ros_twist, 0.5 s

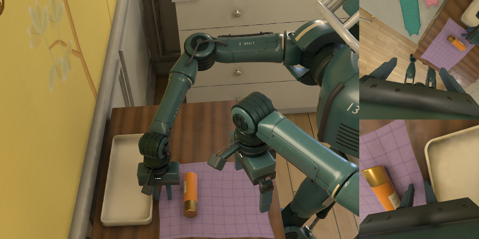R 548 -146 17, 0 0 -100, 93 -36 0, 26. L 400 116 300, 0 0 -100, 0 -100 0, 110. Base. Camera 673 676 1103, -17 -70 -69, -94 33 -10

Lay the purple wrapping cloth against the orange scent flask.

right_twist: {linear: {x: -0.002, y: 0.001, z: -0.014}, angular: {x: 0.00, y: 0.00, z: 0.00}}
right_gripper: {position: 0.022}
left_twist: {linear: {x: 0.000, y: 0.000, z: 0.000}, angular: {x: 0.00, y: 0.00, z: 0.00}}
left_gripper: {position: 0.110}
cmd_vel: {linear: {x: 0.000, y: 0.000}, angular: {z: 0.000}}
